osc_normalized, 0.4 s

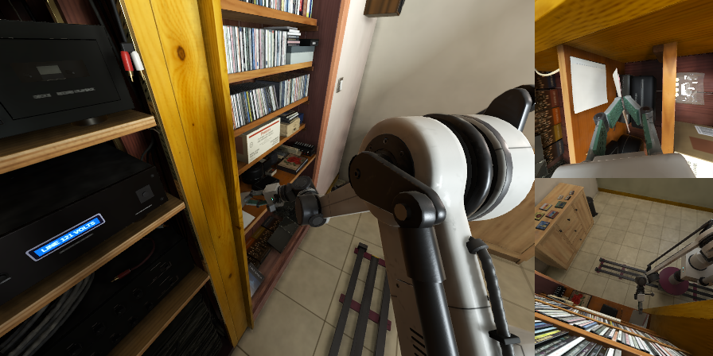R 525 628 933, -24 87 -43, -12 41 90, 2. Base. Camera 55 245 1464, 70 43 -57, 52 -85 0

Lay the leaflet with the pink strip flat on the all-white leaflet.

[-0.106, 0.020, -0.366, -0.242, -0.059, -0.021, 1.00, 0.000, 0.000, 0.000]
